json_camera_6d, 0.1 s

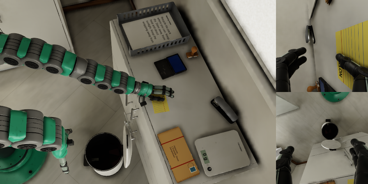R -269 220 918, -5 41 91, -10 -91 40, 126, tips 0 -75 146, 12 74 147, -12 74 147. L 135 23 1178, 90 27 34, -42 33 85, 67, tips 0 41 145, 12 -44 147, -12 -44 146. Camera 1943, 5 -41 -91
{"right": {"position": [-0.269, 0.220, 0.918], "rotation": [-0.993, 0.072, -0.090, -0.102, -0.909, 0.404], "gripper": 0.126, "thumb": [0.000, -0.075, 0.146], "index": [0.012, 0.074, 0.147], "middle": [-0.012, 0.074, 0.147]}, "left": {"position": [0.135, 0.023, 1.178], "rotation": [-0.114, 0.904, -0.412, -0.419, 0.332, 0.845], "gripper": 0.067, "thumb": [0.000, 0.041, 0.145], "index": [0.012, -0.044, 0.147], "middle": [-0.012, -0.044, 0.146]}}

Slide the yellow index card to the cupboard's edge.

{"right": {"position": [-0.269, 0.221, 0.917], "rotation": [-0.993, 0.072, -0.089, -0.102, -0.909, 0.404], "gripper": 0.126, "thumb": [0.000, -0.075, 0.146], "index": [0.012, 0.074, 0.147], "middle": [-0.012, 0.074, 0.147]}, "left": {"position": [0.115, 0.031, 1.175], "rotation": [-0.120, 0.903, -0.412, -0.423, 0.328, 0.844], "gripper": 0.074, "thumb": [0.000, 0.047, 0.146], "index": [0.012, -0.044, 0.147], "middle": [-0.012, -0.044, 0.146]}}
